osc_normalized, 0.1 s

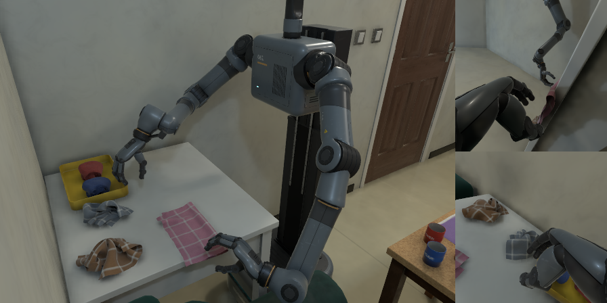R 647 -69 881, -1 10 -99, 100 5 0, 42, tips 17 18 124, 26 76 125, 6 76 124, -15 76 121. L 534 320 796, 64 -64 -41, 1 54 -84, 52, tips 17 -12 123, 27 -81 124, 6 -81 125, -16 -81 121. Base. Camera 861 925 1477, -46 -76 -46, -86 51 0

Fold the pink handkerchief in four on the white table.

[0.000, 0.000, 0.000, 0.000, 0.000, 0.000, 0.13, 0.000, 0.000, 0.000, 0.000, 0.000, 0.000, 0.000, 0.000, 0.000, 0.000, 0.000, 0.000, 0.021, -0.043, -0.018, -0.001, -0.015, -0.001, -0.09, 0.000, 0.000, 0.000, 0.000, 0.000, 0.000, 0.000, 0.000, 0.000, 0.000, 0.000, 0.000, 0.000, 0.000, 0.000]
